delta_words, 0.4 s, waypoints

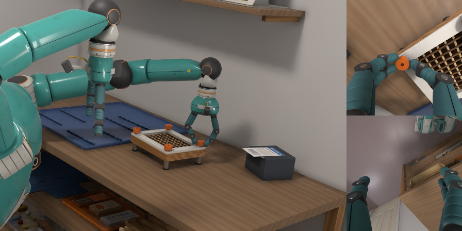R -133 368 1245, 0 100 0, -20 0 98, 126, tips 0 -75 146, 12 74 147, -12 74 147. L 150 554 1774, 0 100 0, -100 0 3, 21, tips 0 18 145, 12 -19 146, -12 -21 147. Base. Camera 637, 3 26 96, 99 -11 0

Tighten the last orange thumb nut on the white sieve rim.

R right 0 L right 2 near 2 ccw 49 open 9t500505500i500495500m500497500 B500500500
